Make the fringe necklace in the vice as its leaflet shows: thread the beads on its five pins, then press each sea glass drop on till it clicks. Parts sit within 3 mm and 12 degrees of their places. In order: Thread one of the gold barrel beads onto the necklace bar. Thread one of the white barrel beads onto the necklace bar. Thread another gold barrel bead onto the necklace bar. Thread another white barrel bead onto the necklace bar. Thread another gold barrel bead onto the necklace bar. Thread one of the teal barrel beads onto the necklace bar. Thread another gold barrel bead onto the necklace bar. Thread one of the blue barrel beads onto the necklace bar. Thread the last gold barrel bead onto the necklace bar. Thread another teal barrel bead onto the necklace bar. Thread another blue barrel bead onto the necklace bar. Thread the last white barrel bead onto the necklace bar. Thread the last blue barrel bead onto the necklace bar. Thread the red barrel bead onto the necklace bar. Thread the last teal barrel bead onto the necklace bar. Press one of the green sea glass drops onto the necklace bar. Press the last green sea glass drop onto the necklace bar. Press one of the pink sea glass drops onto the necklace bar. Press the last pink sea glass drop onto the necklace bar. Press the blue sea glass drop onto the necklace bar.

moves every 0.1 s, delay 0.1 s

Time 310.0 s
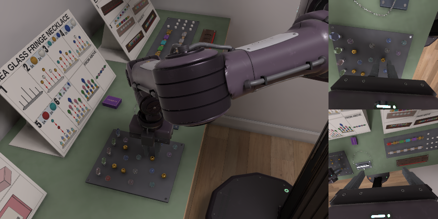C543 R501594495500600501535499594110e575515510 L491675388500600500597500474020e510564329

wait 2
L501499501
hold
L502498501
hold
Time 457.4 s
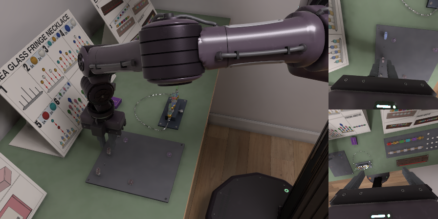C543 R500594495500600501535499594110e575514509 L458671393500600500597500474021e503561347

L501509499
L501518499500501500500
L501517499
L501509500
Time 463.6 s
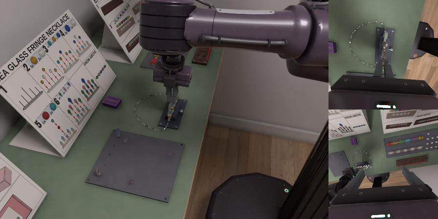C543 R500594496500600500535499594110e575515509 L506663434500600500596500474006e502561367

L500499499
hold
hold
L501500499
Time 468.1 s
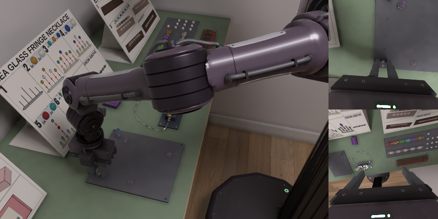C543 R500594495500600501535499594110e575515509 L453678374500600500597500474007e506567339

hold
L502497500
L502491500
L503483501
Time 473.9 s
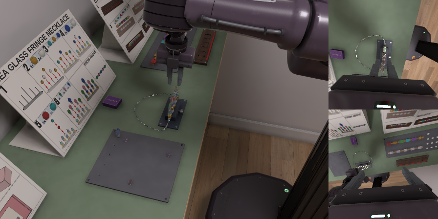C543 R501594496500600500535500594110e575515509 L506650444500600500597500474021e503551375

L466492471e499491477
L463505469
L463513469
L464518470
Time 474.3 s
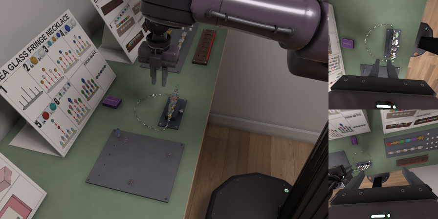C543 R501594496500600501535499594110e575514509 L491648432500600500597500474021e503549364

L466521472
L467523472
L468524473
L470525475
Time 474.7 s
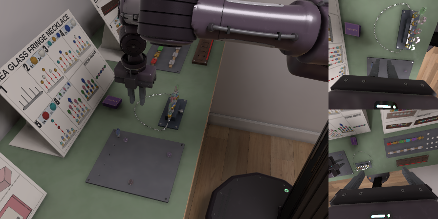C543 R501594496500600501535499594110e575514509 L475658420500600500597500474021e502555359

L475523478
L480520483
L487514490
L495509495
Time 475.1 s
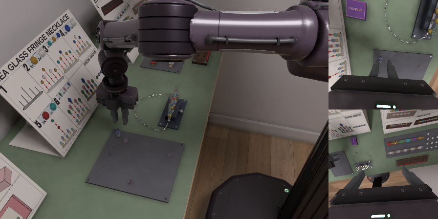C543 R500594495500600501535499594110e575514509 L464668411500600500597500474021e502560359

L499503498
hold
hold
hold
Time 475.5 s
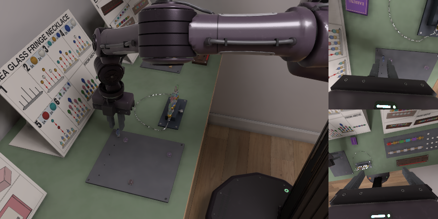C543 R501594495500600501535499594110e575514510 L463669411500600500597500474021e502561359

hold
L501511500500505500500
L501521500500510500500
L502519500500508500500
L501510500
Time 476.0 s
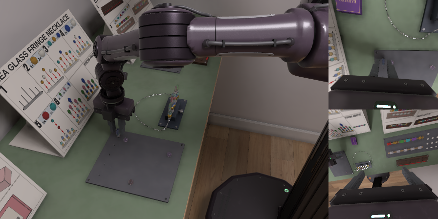C543 R500594495500600501535499594110e575514509 L463676411500600500594500465021e502565361

L501504499
hold
hold
L502499500500500500479
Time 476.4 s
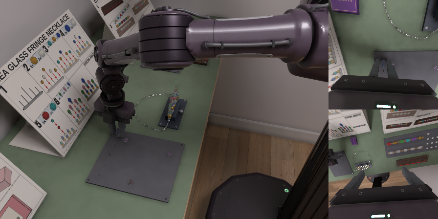C543 R501594495500600501535499594110e575514509 L463677411500600500593500464021e502565362

hold
hold
L501499499
hold
hold
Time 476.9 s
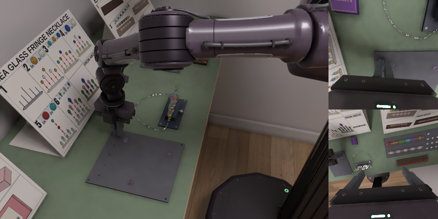C543 R500594495500600501535499594110e575514509 L463677411500600500593500464006e502565362

L501498499
L501492499
L502485500
L506475503500499500500
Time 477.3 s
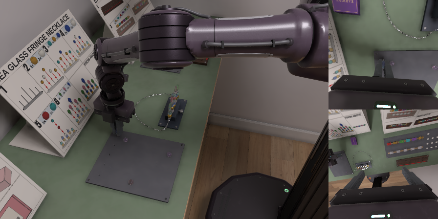C543 R500594495500600501535499594110e575514509 L463674411500600500593500464006e502563360

L512468507
L522468514500499500500
L532472520500498500500
L537476524500498500500
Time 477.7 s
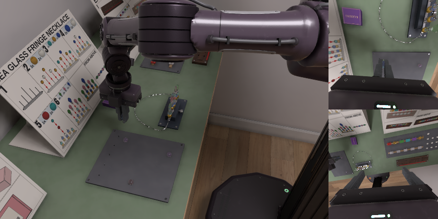C543 R501594495500600501535499594110e575514509 L472661417500600500594500467006e502557357

L539480526500498500500
L541484527500497499500
L541486526500497499500
L541487526500498500500
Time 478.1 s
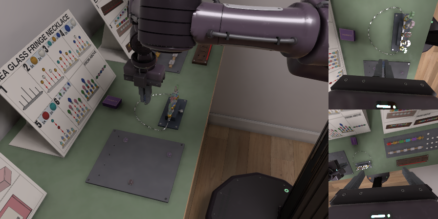C543 R501594496500600501535499594110e575514509 L489654428500600500596500471006e502554361

L539489526500498500500e501495524
L535493522500498500500e501498522
L528496518500498500500e501502519
L519500511
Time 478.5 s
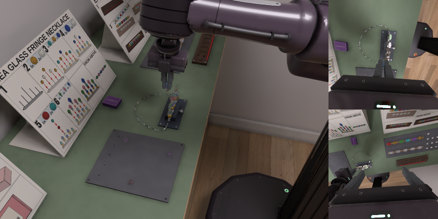C543 R501594496500600501535499594110e575514509 L504650438499600500596501474006e502553370

L511501506
L505501502
L502500500
hold
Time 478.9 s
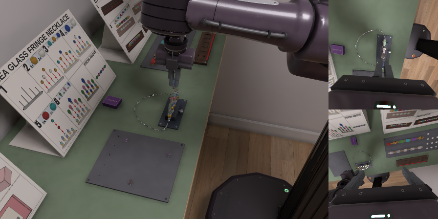C543 R501594496500600501535499594110e575514509 L507651440500600500596500474006e503554372

hold
L500503499
L500507498
L500508498500500499500
L501507499
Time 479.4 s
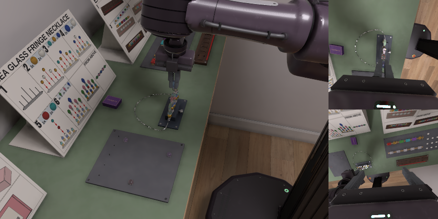C543 R501594496500600501535499594110e575514509 L507654440500600500596500474006e502556372

L501507499
L501507499
L501507499
L501507499
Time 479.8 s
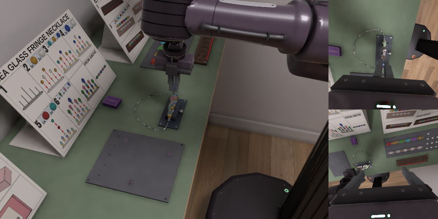C543 R501594496500600501535499594110e575514509 L507656440501600500596499474006e502557372

L501508498
L500508498
L500505498
L500501498
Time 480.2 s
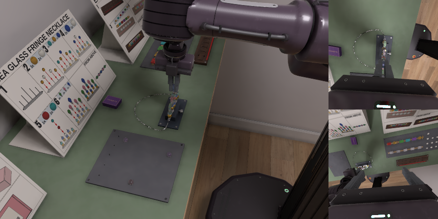C543 R501594496500600501535500594110e575515509 L507656440500600500596500474006e502558373

L501498498
L501496498
hold
hold
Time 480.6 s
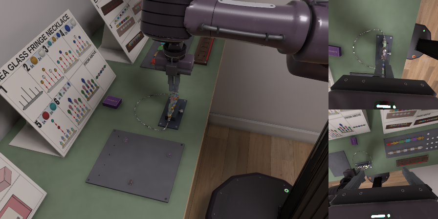C543 R500594496500600500535499594110e575515509 L507656440501600500596499474006e502558372

L500498498500500501515
L500499498
hold
hold
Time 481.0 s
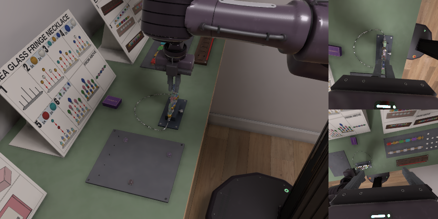C543 R501594496500600501535500594110e575514509 L507656440500600500596500474021e502557372

L501500499
hold
hold
hold
L501493500
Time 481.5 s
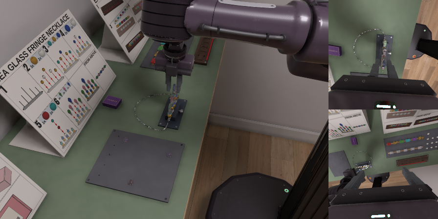C543 R501594496500600501535499594110e575514509 L507656440500600500596500474021e502558372

L501485499
L503474498e502481498
L507465496e504469496
L517466489e506466493
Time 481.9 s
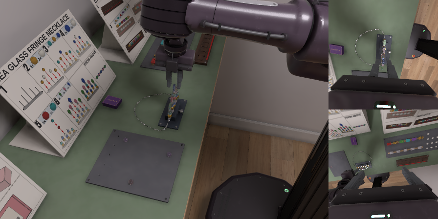C543 R500594496500600501535499594110e575515509 L508648439500600500596500474021e503549371

L529474481e506472488
L537487476e503485485
L540498474e500497486
L540506474e499504490
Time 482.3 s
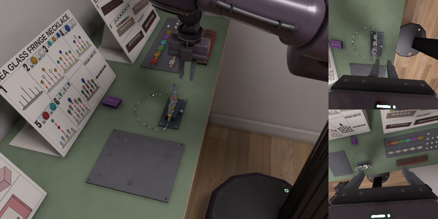C543 R501594496500600500535500594110e575514509 L521639431499600500596501474021e505541364

L537511476e498508494
L531513480e498509499
L525512485
L517510491
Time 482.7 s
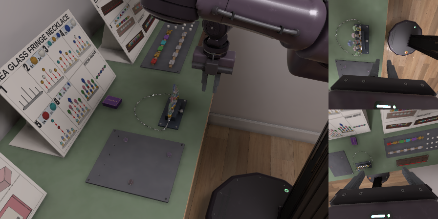C543 R501594496500600501535499594110e575515509 L535644421500600500597500474021e504544363

L509507495
L505503497
hold
L502500499
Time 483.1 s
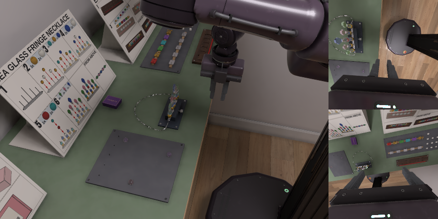C543 R501594496500600501535499594110e575515509 L539647419500600500596500474021e503546364

hold
hold
hold
hold
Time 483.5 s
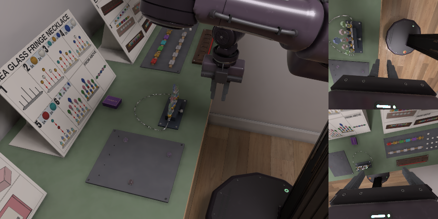C543 R501594496500600501535499594110e575515509 L539647419500600500596500474021e503546364

hold
hold
hold
hold
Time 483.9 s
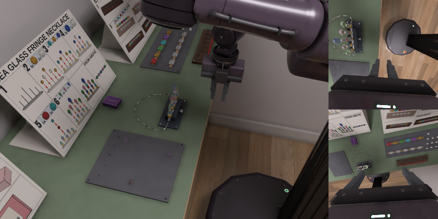C543 R501594496500600501535499594110e575515509 L539647419500600500596500474021e503546364

hold
hold
hold
hold
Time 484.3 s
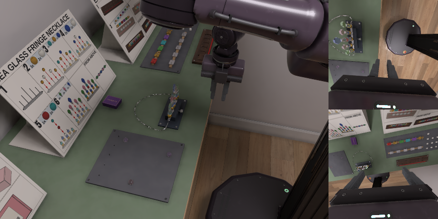C543 R501594496500600501535499594110e575515509 L539647419500600500596500474021e503546364

done
